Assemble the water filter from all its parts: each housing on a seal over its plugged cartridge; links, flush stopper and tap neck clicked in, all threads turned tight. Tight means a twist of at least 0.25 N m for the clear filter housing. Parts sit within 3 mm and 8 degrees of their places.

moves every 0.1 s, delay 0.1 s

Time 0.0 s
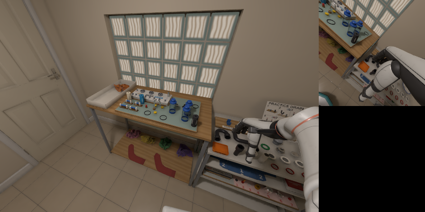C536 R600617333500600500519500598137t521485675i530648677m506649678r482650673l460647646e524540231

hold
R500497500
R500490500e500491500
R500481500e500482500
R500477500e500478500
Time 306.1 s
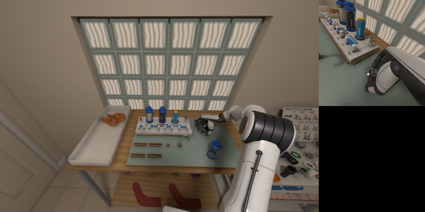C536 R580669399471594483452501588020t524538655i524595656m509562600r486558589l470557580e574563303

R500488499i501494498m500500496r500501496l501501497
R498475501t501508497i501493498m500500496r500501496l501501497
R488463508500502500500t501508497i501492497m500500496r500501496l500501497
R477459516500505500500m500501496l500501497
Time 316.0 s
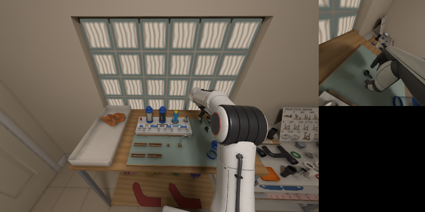C536 R590651406499600503600501501034t521527677i522602678m509562606r486557594l470555585e548553300

R508504497497515499500t500505500
R506504497497513500500t500505500i500496500
R505509497498508500500t500505500
R506514497t501509498i501489498m500500498r500500499l500500499
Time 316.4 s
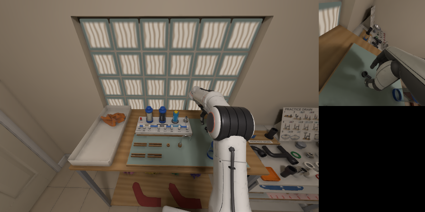C536 R593653405500600500598500480026t521533677i522599678m509562606r486557594l470555585e550559307

R504510498t500501500i499499500m500501500r500499500l501500500
Rt500499500i499501500r499500500l501500500
Rt499497501m500500501r500500501l500500501
hold
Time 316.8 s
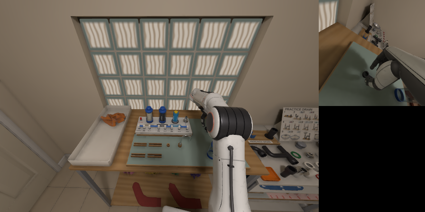C536 R595657404500600499598500479022t522536676i522596678m509562605r486557594l470555585e550561309

hold
R500501500
R501503501501500500500
R501504502
R501504501
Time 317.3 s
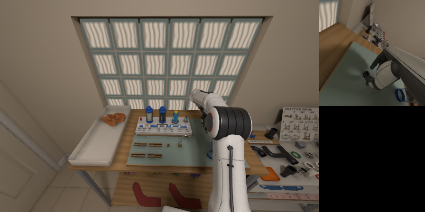C536 R595658405500600499598500479023t521535677i521597678m509562605r486557594l470555585e550561309

R500504500
R500504499
R500505499
R501505499
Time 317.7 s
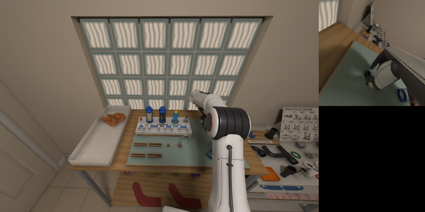C536 R595660405500600500598500479023t521535677i521597678m509562605r486557594l470555585e550562310

R501504499
R500504499
R500504499
R500505499
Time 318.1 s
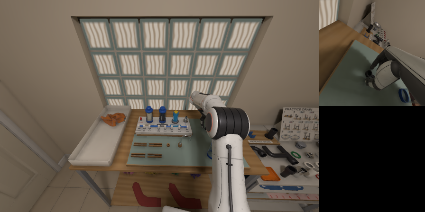C536 R595662406500600500598500479023t521535677i521597678m509562605r486557594l470555585e551563311

R500504499
R500504498
R500499499
R500499499
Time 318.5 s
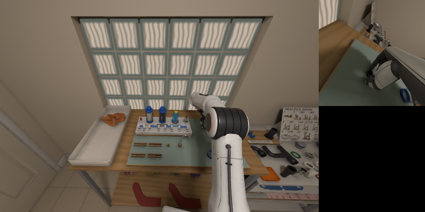C536 R595664406501600500598499479023t521535677i521596678m509562605r486557594l470555585e551563312

Ri500501500
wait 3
Rt500505500i499497500
Rt500506500i499496500
Ri500496500
Rt500505500i500495500
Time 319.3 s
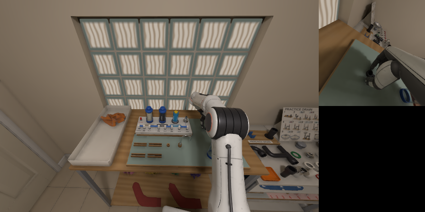C536 R595664406500600500598500479020t521538677i521596678m509562605r486557594l470555585e551563311

Rt500504500i500494500
Rt500504500i500494500
Rt500504500i501493500
Rt500501499i501496499r500500499l501500499
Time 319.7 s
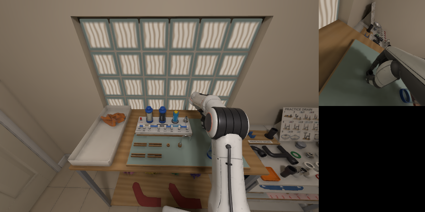C536 R595663406501600500598499479013t521543677i521592679m509562605r486557594l470555585e551563311

Rt500506498i501492497m500500498r500500498l501500498
Rt501510497i502488496m500499495r500500496l501500496
Rt501513496i502487496r500500496
Rm500500495r500500496l501501496
